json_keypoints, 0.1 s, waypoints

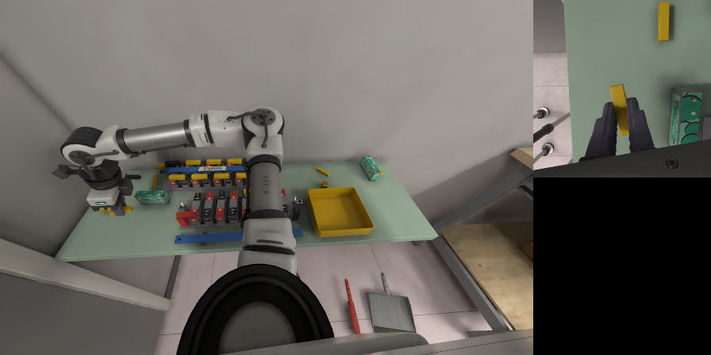R 567 384 94, -4 27 -96, 99 15 0, 13. Base. Head -6 48. Camera 248 -8 542, 66 -7 -75, -11 -99 0
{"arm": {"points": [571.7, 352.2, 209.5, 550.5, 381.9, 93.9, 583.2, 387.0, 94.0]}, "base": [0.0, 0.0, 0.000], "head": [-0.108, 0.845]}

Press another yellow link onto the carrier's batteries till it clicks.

{"arm": {"points": [553.1, 183.4, 214.6, 541.2, 215.8, 99.2, 561.3, 216.4, 99.1]}, "base": [0.1, 0.0, 0.000], "head": [-0.114, 0.845]}
